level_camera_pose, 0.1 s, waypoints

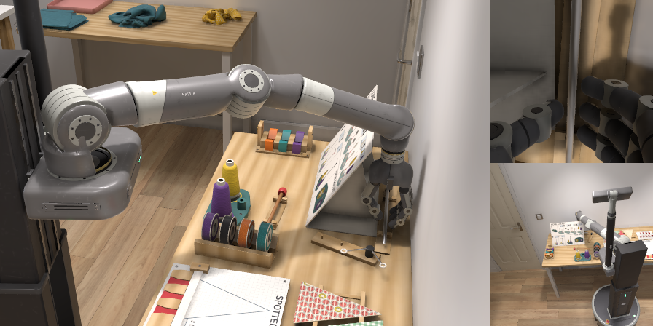R 394 963 1373, 4 100 1, 97 -4 -23, 16, tips 0 -20 175, 30 18 178, 0 19 178, -30 18 178. Base. Camera 1010, 1 51 86, 100 -1 0
R599741593504600501597496477016t500500500i500500500m500500500r500500500 B500500500

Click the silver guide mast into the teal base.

R599741593504600501597496477015m500499500r500499500
